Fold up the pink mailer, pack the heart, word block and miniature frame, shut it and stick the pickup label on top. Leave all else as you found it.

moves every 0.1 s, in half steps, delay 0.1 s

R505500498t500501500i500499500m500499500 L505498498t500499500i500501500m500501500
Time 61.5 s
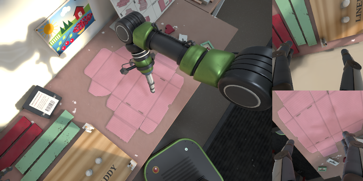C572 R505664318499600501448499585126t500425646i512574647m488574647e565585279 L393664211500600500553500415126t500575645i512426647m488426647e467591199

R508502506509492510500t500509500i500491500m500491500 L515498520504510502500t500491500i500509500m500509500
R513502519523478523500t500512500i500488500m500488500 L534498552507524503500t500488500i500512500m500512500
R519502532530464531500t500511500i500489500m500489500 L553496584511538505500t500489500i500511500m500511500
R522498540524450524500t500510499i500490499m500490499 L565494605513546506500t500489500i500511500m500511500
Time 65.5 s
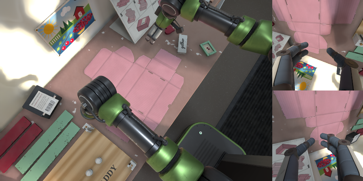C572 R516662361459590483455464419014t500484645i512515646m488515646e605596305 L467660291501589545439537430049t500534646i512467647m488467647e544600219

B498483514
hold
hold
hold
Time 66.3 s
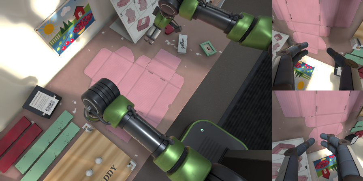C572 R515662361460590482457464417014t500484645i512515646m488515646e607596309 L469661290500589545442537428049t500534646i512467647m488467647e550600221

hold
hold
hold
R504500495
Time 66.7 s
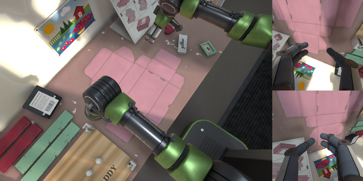C572 R515663362460590481457464417014t500484645i512515646m488515646e607596310 L469661291500589545441536428049t500534646i512467647m488467647e550600221

R505510498e469488521 L503510497e472494523
R505526498e469504521 L505524498e472510523
R504544500e466520522 L504544500e472526523
R503558499e466528522 L503560499e472536523
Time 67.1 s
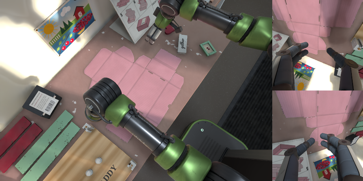C572 R516665362460590481457464417014t500484645i512515646m488515646e607598309 L469663290500589545441536428049t500534646i512467647m488467647e550602221

R501568498e466532522 L503570499e470538524
R502566496e466532522 L502566496e471540522
R503560497e469532521 L503558497e472540523
R503554497e469532521 L503554497e472538523
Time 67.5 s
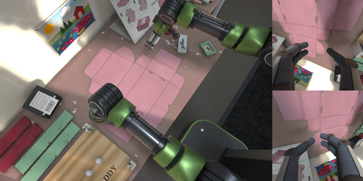C572 R515676362460590481457464417014t500484645i512515646m488515646e607606310 L469674290500589545441536428049t500534646i512467647m488467647e550610221

R505554498e469532521 L503554497e472538523
R505554498e469532521 L503556499e472538523
R503554499e469532521 L503556499e472538523
R503552499e469532521 L503554499e473538521
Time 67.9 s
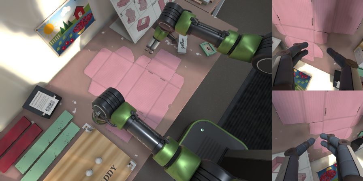C572 R516684362460590481457464417014t500484645i512515646m488515646e607615310 L469683290500589545441536428049t500534646i512467647m488467647e550619221

R503548499e470532519 L503548499e473538521
R503536497e472530518 L503536497e473536521
hold
hold
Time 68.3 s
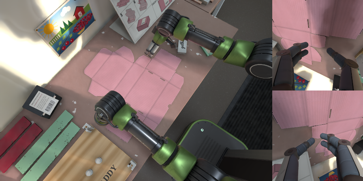C572 R515692362460590481457464417014t500484645i512515646m488515646e607624310 L469690290500589545442536428049t500534646i512467647m488467647e550628221

hold
hold
R506532501 L504534502500502500500
R510556502502502501500 L504560506
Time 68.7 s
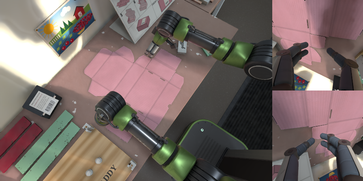C572 R515692362460590481457464417014t500484645i512515646m488515646e607626310 L469690290500589545441536428049t500534646i512467647m488467647e550630221

R512562503 L504564506
R509546500 L503548503500502500500
R507530499 L504530500
R506522496 L505522498
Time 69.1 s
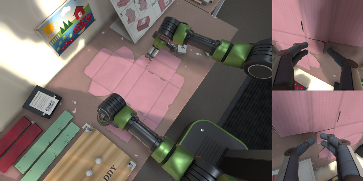C572 R516701362459590482457464417014t500484645i512515646m488515646e606625310 L470700291501589545441537428049t500534646i512467647m488467647e549629222

R506514496 L504514495
Lt500501500
Rt500498501
L505510498
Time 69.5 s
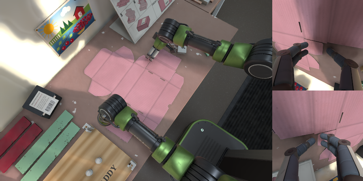C572 R517702363459590483457464417013t500486644i512515646m488515646e606625310 L469701291500589545440536428048t500532645i512467647m488467647e548629223

Lt500503501
Rt500496502 Lt500504501
R506506487t500495502 L515508500
R509504469 L533506504t500505501
R520502454t500495502 L551504498
R540504448498502499500t500495502 L563504486
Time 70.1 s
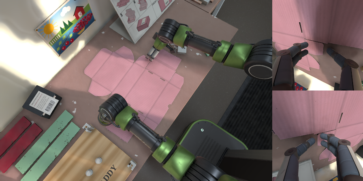C572 R517702362459590483457464417013t500485645i512515646m488515646e607626310 L470701292500590544440536428049t500533645i512467647m488467647e549629222

R557504451 L566506474501502498500
R568506454498504499500 L565506465501504498500
R573508453 L566506464
R573508453498504499500 L566508464501504498500
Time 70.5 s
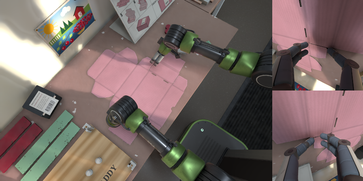C572 R523702354459590483456464418015t500483646i512515646m488515646e615631303 L480700289500590544439535429051t500535646i512467647m488467647e557633217

R573508453 L566508464
R573508453498504499500 L566508464499504497500t500501501
R573508453 L567508462
R573508453498504499500 L566508464499504497500t500501501
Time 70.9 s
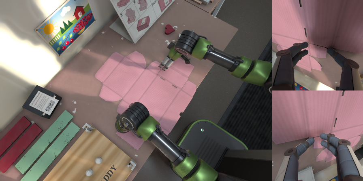C572 R534702348458589484454464419015t500483646i512515646m488515646e627635296 L489700284501590545438535430051t500535646i512467647m488467647e565636210

R572508455 L566508464t500501500
R572508455498504499500t500497501 L566508464502504496500t500501500
R572506455 L565508461502504496500
R573506453498504499500t500498501 L565506461
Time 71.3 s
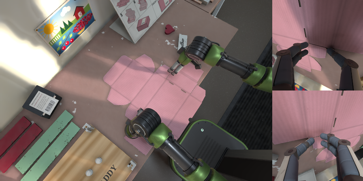C572 R545702341458589485453464419015t500483646i512515646m488515646e638638290 L499700278502590544437535431050t500534646i512467647m488467647e573638203

R562504464 L552504466
R540498483 L528498477501502498500
R517482501 L505482489
R500462509t500498500 L492460499
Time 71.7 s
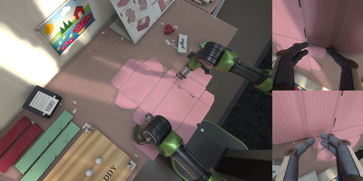C572 R555702336458589485451464420015t500483646i512515646m488515646e647638284 L507700273503589545436536432050t500534646i512467647m488467647e580638197

R494448504494506499500t500501499 L485448509501498498500
R498448490484516497500 L479450519504494495500t500499500
R504460476472530494500 L472462529510490493500
R510472463462540492500t500501500 L464474537515486491500
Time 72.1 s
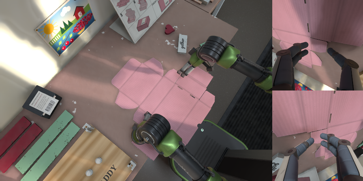C572 R554695336458589484449462423016t500482646i512515646m488515646e646638285 L505694274504589545437537432051t500535646i512467647m488467647e578638198

R514482454454548491500 L457484542517484490500
R517490446448552490500 L453492547519480487500
R519498441445556491500 L450496550520480485500
R522506435443558490500 L449500552522478485500
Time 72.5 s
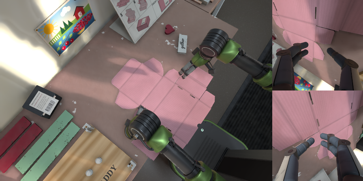C572 R556691330456586474431449449015t500483646i512515646m488515646e644638286 L498690281505585553445547431050t500534646i512467647m488467647e572638203

R524514434444558493500 L448502554523476486500
R525520432443558497500 L447504555524476484500
R526524431444558499500 L446506557524476484500
R528524431443558497500 L445508557523474482500
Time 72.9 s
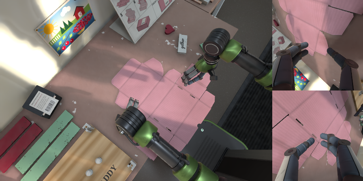C572 R559692319449578464419443492015t500483646i512515646m488515646e646638285 L489690290504577564458560431050t500534646i512467647m488467647e564636210

R527522433441556494500 L447508555523474482500
R529520434440556493500 L447508555523474482500
R529518434440554493500 L447508555524474484500
R531516435440554491500 L446506557524474484500
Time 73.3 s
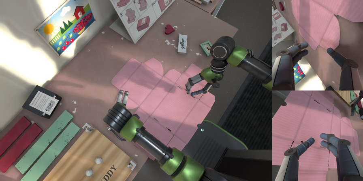C572 R563695308438566458422449536015t500483646i512515646m488515646e652638280 L480691300502567574475572435050t500534646i512467647m488467647e555633216

R531516435439554491500 L447506555524472484500
R530516432439554491500 L449504556525472483500
R529516434439554491500 L450504554523472482500
R530516432440554491500 L450504554523472482500
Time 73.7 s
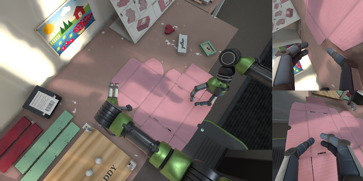C572 R567698298428556459437472572015t500483646i512515646m488515646e658637273 L471692310496556582491582443050t500534646i512467647m488467647e546629221

R524518445450544494500 L459502543519478487500
R516524463467528494500 L475500526512486492500
R510528482
R505530493
